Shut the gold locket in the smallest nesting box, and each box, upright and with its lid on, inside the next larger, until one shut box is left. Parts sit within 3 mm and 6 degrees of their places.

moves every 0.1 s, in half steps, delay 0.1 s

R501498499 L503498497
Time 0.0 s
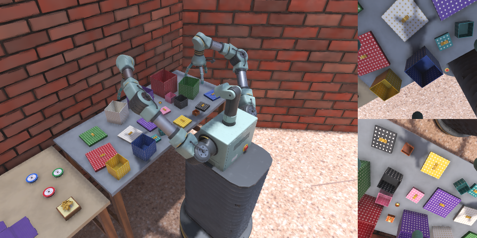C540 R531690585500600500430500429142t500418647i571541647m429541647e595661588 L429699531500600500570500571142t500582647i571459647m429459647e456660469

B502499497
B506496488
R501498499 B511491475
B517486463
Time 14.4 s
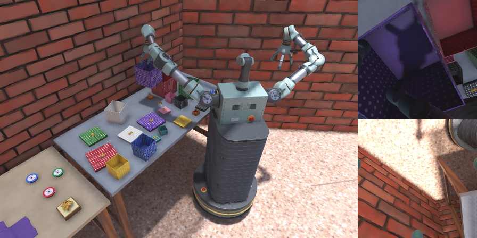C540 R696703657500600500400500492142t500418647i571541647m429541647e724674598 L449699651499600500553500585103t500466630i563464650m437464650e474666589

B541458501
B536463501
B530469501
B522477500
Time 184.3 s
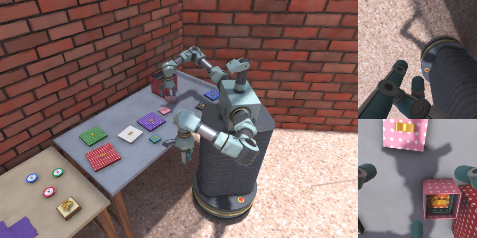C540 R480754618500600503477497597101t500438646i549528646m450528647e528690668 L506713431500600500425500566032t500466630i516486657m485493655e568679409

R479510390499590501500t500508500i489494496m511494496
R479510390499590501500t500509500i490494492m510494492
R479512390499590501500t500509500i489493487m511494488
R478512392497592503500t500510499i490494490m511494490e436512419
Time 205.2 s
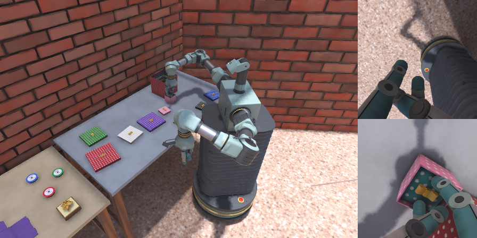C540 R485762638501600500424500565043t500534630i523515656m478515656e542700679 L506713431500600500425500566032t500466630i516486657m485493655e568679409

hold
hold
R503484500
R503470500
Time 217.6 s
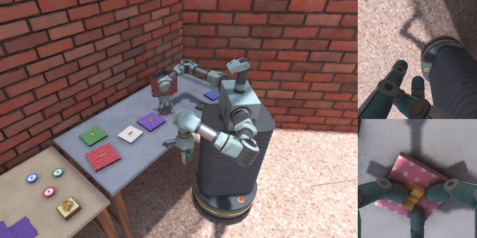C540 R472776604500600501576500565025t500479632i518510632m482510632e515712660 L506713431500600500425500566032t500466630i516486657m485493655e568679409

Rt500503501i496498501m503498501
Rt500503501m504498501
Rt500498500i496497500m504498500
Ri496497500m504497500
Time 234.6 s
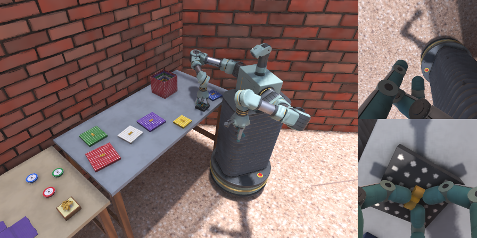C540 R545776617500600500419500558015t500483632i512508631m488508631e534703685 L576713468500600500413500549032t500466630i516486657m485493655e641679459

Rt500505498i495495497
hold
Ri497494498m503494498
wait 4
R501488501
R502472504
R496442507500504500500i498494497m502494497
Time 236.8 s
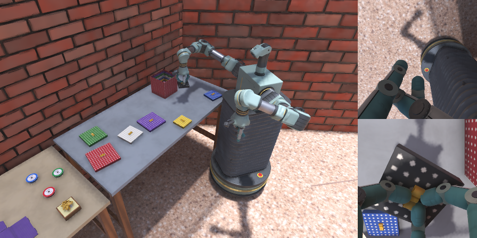C540 R505740648501600499491501600012t500483632i510507631m490507631e549688703 L576713468500600500413500549032t500466630i516486657m485493655e641679459

R394430584501568501500
R397432581501566501500
R401438577501564501500
R405470575501560501500
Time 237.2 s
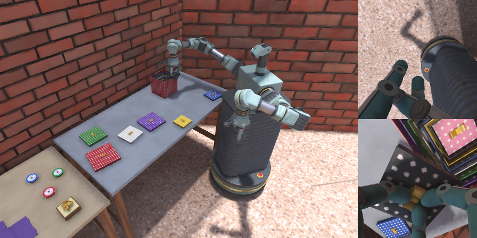C540 R487728662501600499531501595011t500484632i509508631m491508631e547683697 L576713468500600500413500549032t500466630i516486657m485493655e641679459

R409514571501558501500
R430566555503544500500
R459604533504526501500
R485614513
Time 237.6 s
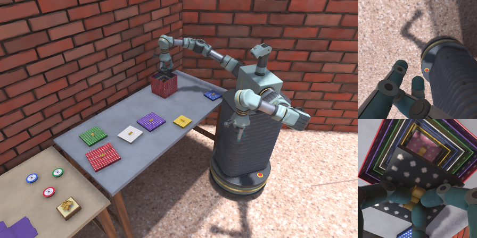C540 R471728674501600498561501579011t500484632i509508631m491508631e539683686 L576713468500600500413500549032t500466630i516486657m485493655e642679459

R499604504
R504576501
R503554500499500501500
R503530500
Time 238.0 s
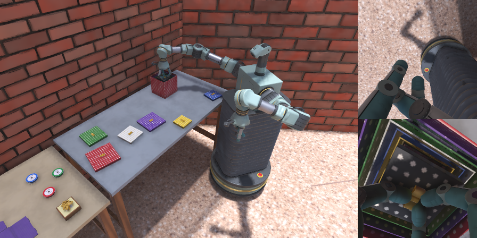C540 R469746676501600500565500576011t500484632i509508631m491508631e538693689 L576713468500600500413500549032t500466630i516486657m485493655e642679459

hold
R503502500
hold
hold
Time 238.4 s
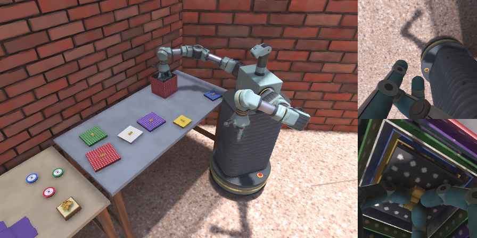C540 R469750676500600499565500576011t500484632i509508631m491508631e538695691 L576713468500600500413500549032t500466630i516486657m485493655e642679459

hold
hold
R504498498
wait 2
Ri498494497m503494497
hold
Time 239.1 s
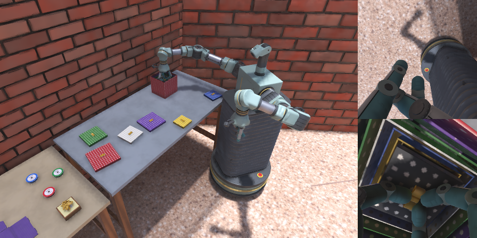C540 R469750676500600499565500576011t500484632i509508631m491508631e538695691 L576713468500600500413500549032t500466630i516486657m485493655e642679459

hold
hold
R503500500503500500500
R501504499
R501508499
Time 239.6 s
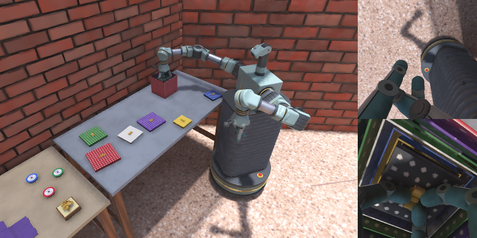C540 R469750676500600500565500576011t500484632i510508631m491508631e538695691 L576713468500600500413500549032t500466630i516486657m485493655e642679459

R503510500
R503512500
R503512503
R503512503
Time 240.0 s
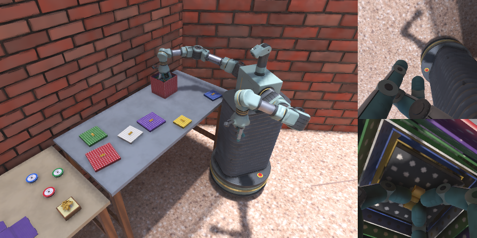C540 R469752675501600501565499576011t500484632i510508631m491508631e538696691 L576713468500600500413500549032t500466630i516486657m485493655e642679459

R503512503
R504512501
R503512500
R503512500
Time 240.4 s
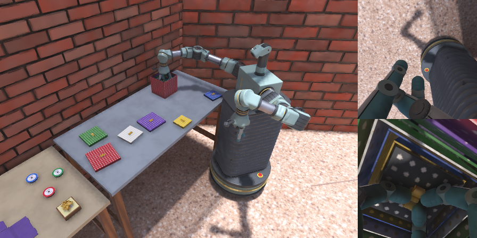C540 R469755676500600501565499576011t500484632i510508631m491508631e538698691 L576713468500600500413500549032t500466630i516486657m485493655e642679459

R503512500
hold
Rt500506496m501494497
hold
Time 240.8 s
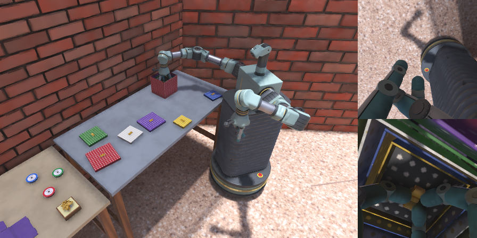C540 R469757676500600501565499576011t500484632i510508631m491508631e538699692 L576713468500600500413500549032t500466630i516486657m485493655e642679459

R503498500
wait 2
Rt500505497i499496498m501496498
R503496500t500501499i500499499m500499499
Rt500499500i501500500m499500500
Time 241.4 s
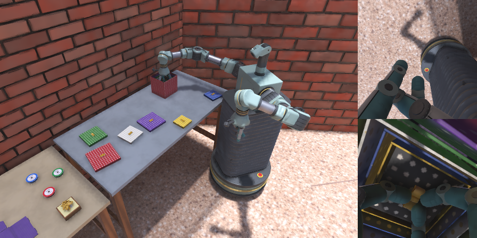C540 R469757676500600501565499576011t500483632i509507631m491507631e538699692 L576713468500600500413500549032t500466630i516486657m485493655e642679459

R503492500t500498500i502501500m498501500
R503480500t500497500i503502500m497502500
R503466500
R503452500
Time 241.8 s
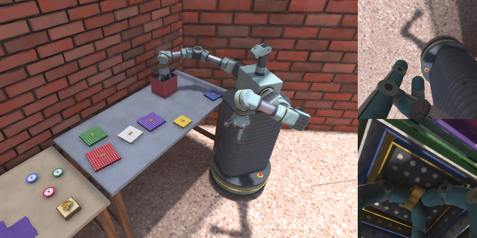C540 R469757676501600501565499576015t500481632i511509631m489508631e538699691 L576713468500600500413500549032t500466630i516486657m485493655e642679459

R504446501t500501500i503501501m497501501
R504452501i504500501m496500501
R504464501t500501501
R503478500i502500501m498500501
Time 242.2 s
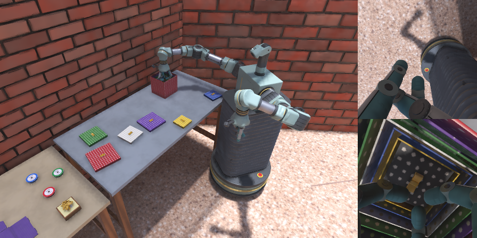C540 R469749676500600501565499576020t500480632i514510631m486510631e538694690 L576713468500600500413500549032t500466630i516486657m485493655e642679459

Ri501500501
hold
hold
R501476501t500496500i504502500m496502500
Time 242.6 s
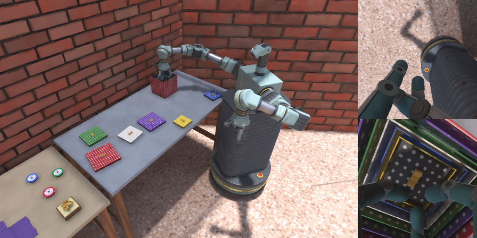C540 R469746676500600501565499576022t500481633i516510632m484510632e538693690 L576713468500600500413500549032t500466630i516486657m485493655e642679459

R503450500t500493500i506503500m494503500
R504410493t500494500
R512388478
R525400441
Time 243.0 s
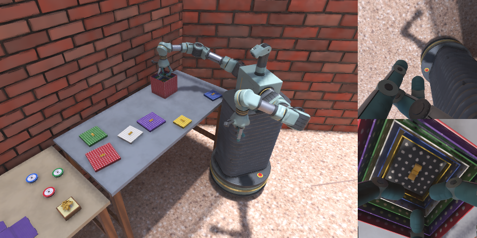C540 R469737675500600501565499576034t500474633i522512632m479512632e538689688 L576713468500600500413500549032t500466630i516486657m485493655e642679459

R538438404
R548488378
R552526368
R553550364
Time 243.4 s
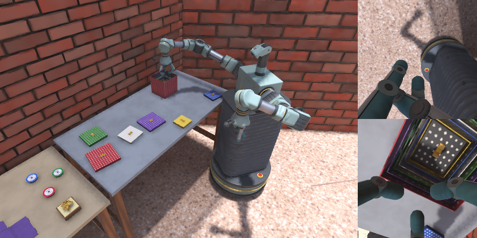C540 R475728659500600501565499576035t500474633i522513633m478513632e539682685 L576713468500600500413500549032t500466630i516486657m485493655e642679459

R553558364
R553558364
R553556364
R553556364
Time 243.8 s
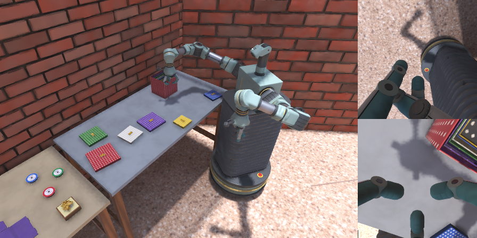C540 R484738635500600501565499576035t500474633i522513633m478513632e537686682 L576713468500600500413500549032t500466630i516486657m485493655e642679459

R553556364
R552558365
R552558365
R552558365497502500500
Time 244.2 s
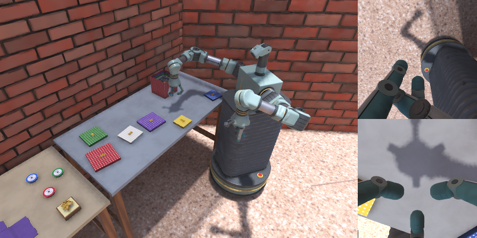C540 R492748612500600501565499576035t500474633i522513633m478513632e531691672 L576713468500600500413500549032t500466630i516486657m485493655e642679459

R552556365
R551554370
R548552378
R542544394e491542410
